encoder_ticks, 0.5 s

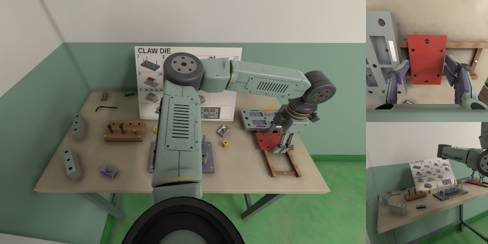R joints -6 103 94 101 78 83 -4, 589 -356 32, 0 0 -100, -100 0 0, 81. Torso joints 618. Base. Head 0 49. Camera 234 0 544, 66 0 -76, 0 -100 0
1978,3217,3123,3200,2938,2997,2002,81,618,0,0,2048,2049,2606

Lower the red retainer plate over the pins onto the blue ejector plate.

1978,3217,3123,3200,2938,2997,2002,66,618,0,0,2048,2049,2606
